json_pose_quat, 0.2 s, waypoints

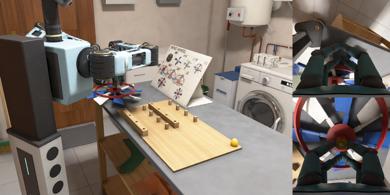R 464 14 81, 0 0 -100, 64 76 0, 23, tips 19 -19 130, 19 20 130, -19 6 126, -19 -4 125. L 501 184 45, -3 -17 -99, 99 -15 0, 0, tips 19 5 130, 19 -8 130, -19 -7 131, -19 7 131. Base. Camera -609 -862 553, 78 50 -37, 54 -84 0
{"right": {"position": [0.464, 0.014, 0.081], "rotation": [0.001, 0.343, 0.939, 0.001], "gripper": 0.023, "thumb": [0.019, -0.019, 0.130], "index": [0.019, 0.020, 0.130], "middle": [-0.019, 0.006, 0.126], "ring": [-0.019, -0.004, 0.125]}, "left": {"position": [0.501, 0.184, 0.045], "rotation": [0.055, 0.755, 0.649, -0.066], "gripper": 0.000, "thumb": [0.019, 0.005, 0.130], "index": [0.019, -0.008, 0.130], "middle": [-0.019, -0.007, 0.131], "ring": [-0.019, 0.007, 0.131]}, "base": [0.000, 0.000, 0.000]}

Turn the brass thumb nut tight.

{"right": {"position": [0.462, 0.012, 0.081], "rotation": [0.001, 0.412, 0.911, 0.001], "gripper": 0.008, "thumb": [0.019, -0.005, 0.125], "index": [0.019, -0.002, 0.121], "middle": [-0.019, -0.002, 0.123], "ring": [-0.019, 0.003, 0.122]}, "left": {"thumb": [0.019, 0.003, 0.129], "index": [0.019, -0.004, 0.129], "middle": [-0.019, -0.003, 0.129], "ring": [-0.019, 0.003, 0.129]}}
